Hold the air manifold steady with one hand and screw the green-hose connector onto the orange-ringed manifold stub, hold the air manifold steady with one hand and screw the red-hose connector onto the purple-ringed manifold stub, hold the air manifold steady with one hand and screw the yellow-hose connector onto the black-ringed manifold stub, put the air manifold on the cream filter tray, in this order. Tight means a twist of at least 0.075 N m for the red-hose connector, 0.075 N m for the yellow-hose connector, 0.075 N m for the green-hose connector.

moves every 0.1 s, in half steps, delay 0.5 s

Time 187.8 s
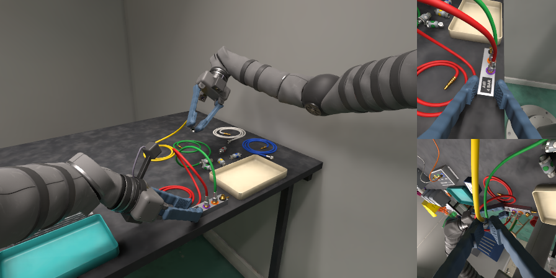C523 R489562413466560427573565520010e568534401 L490595369564559549561500420027e455521262

R525510477519466525500e534512502
R523512477519466525500e536510502
R523512477519466523500e534510502
R523512475519466523500
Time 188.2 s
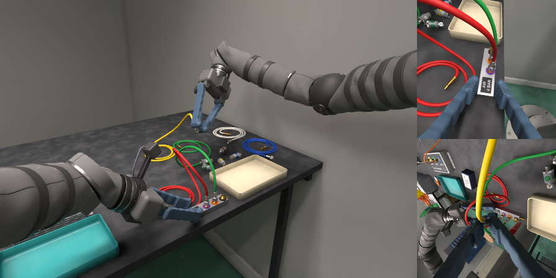C523 R492562410471565430557570542010e574535402 L490595369564559549561500420027e455521262

R525512477519466523500
R525512477521466525500e534516498
R525512477521466525500e536512498
R523512477521468523500
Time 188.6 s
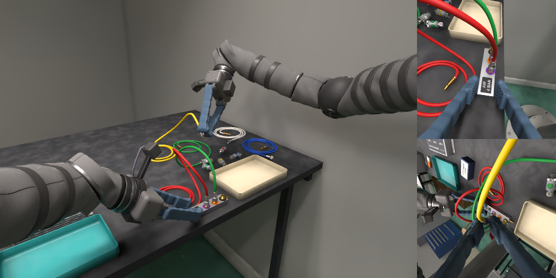C523 R497564406475570433536571561010e580537402 L490595369564559549561500420027e455521262

R523512475519468523500
R524516471519468525500
R526522465519468527500
R526534453516468529500
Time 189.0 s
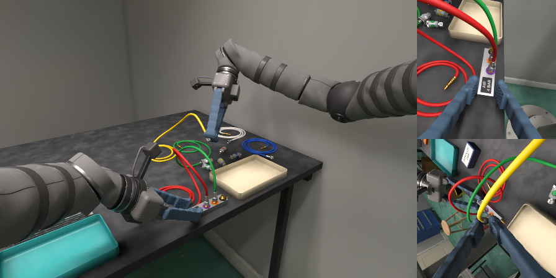C523 R501566402477574437511566574010e586540401 L490595369564559549561500420027e455521262

R525544443515468529500e538572454
R525552435514470531500e537584442
R526556431514472531500e536590430
R528558431514474531500e536588422
